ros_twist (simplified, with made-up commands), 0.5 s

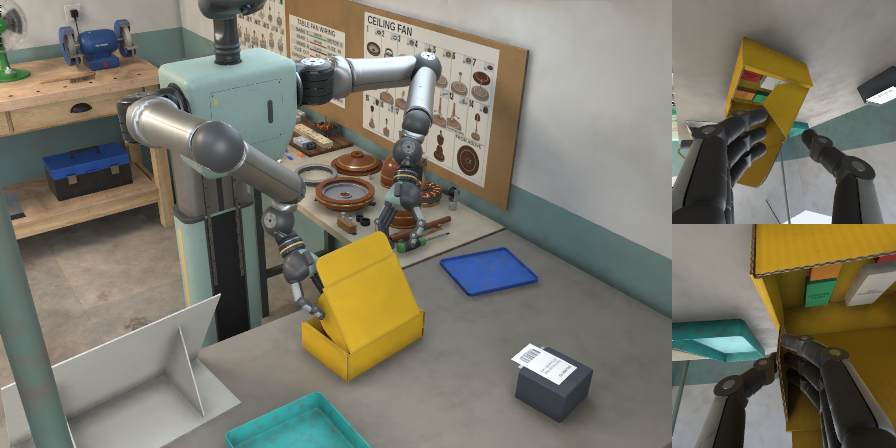R 517 -51 937, 74 1 -67, 0 100 1, 0, tips 0 -9 144, 23 5 146, 0 6 147, -23 7 146. L 471 213 1005, 49 -50 -72, 83 53 20, 40, tips 0 30 145, 23 -28 147, 0 -28 146, -23 -28 146. Base. Camera 1515 -747 1834, -70 52 -48, 59 80 0

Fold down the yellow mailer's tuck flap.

right_twist: {linear: {x: 0.000, y: 0.000, z: 0.000}, angular: {x: 0.00, y: 0.00, z: 0.00}}
right_gripper: {position: 0.000}
right_thumb: {thumb_x: 0.000, thumb_y: 0.000, thumb_z: 0.000}
right_index: {index_x: 0.000, index_y: 0.000, index_z: 0.000}
right_middle: {middle_x: 0.000, middle_y: 0.000, middle_z: 0.000}
right_ring: {ring_x: 0.000, ring_y: 0.000, ring_z: 0.000}
left_twist: {linear: {x: 0.016, y: -0.015, z: 0.052}, angular: {x: -0.02, y: -0.83, z: -1.08}}
left_gripper: {position: 0.040}
left_thumb: {thumb_x: 0.000, thumb_y: 0.000, thumb_z: 0.000}
left_index: {index_x: 0.000, index_y: 0.000, index_z: 0.000}
left_middle: {middle_x: 0.000, middle_y: 0.000, middle_z: 0.000}
left_ring: {ring_x: 0.000, ring_y: 0.000, ring_z: 0.000}
cmd_vel: {linear: {x: 0.000, y: 0.000}, angular: {z: 0.000}}
